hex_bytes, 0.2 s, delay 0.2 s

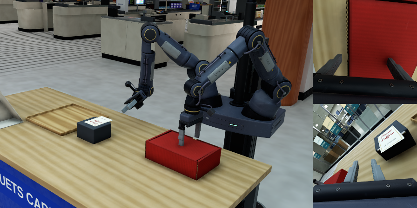R -116 581 1602, -38 19 -90, -65 64 41, 30. L 172 612 1351, 0 100 -1, -64 -1 -77, 109. Base. Camera 702, 2 32 95, 100 -5 0

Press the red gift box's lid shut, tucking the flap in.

8869007EE70788D848B9F7F9871605800800800000800800800
